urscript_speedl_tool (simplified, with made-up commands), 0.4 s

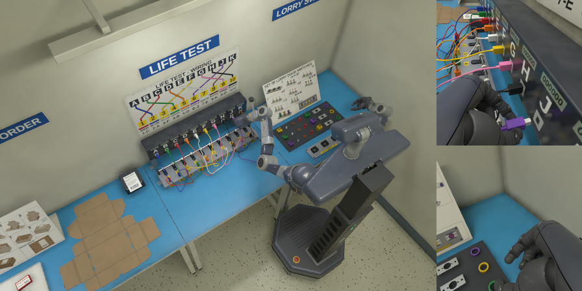R 775 1678 1349, -61 77 21, 32 0 95, 12, tips 15 28 124, 15 66 125, 6 44 74, -10 40 67, -21 39 60. L 28 1678 1271, -34 76 55, 85 0 52, 2, tips 16 -35 124, 16 -58 125, 7 -45 63, -10 -43 56, -22 -42 51. Base. Camera 1855, -4 84 54, 100 5 0

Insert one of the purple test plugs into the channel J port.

right: speedl(in_tool([0.000, 0.000, 0.000, 0.00, 0.00, 0.00]), a=5)
right: rq_move(222)
right: set_thumb([0.000, 0.000, 0.000])
right: set_index([0.000, 0.000, 0.000])
right: set_middle([0.000, 0.000, 0.000])
right: set_ring([0.000, 0.000, 0.000])
right: set_little([0.000, 0.000, 0.000])
left: speedl(in_tool([0.004, 0.001, 0.001, 0.02, -0.07, 0.02]), a=5)
left: rq_move(254)
left: set_thumb([0.000, 0.000, 0.000])
left: set_index([0.000, 0.000, 0.000])
left: set_middle([0.000, 0.000, 0.000])
left: set_ring([0.000, 0.000, 0.000])
left: set_little([0.002, 0.000, 0.003])
set_base([0.000, 0.000, 0.000])
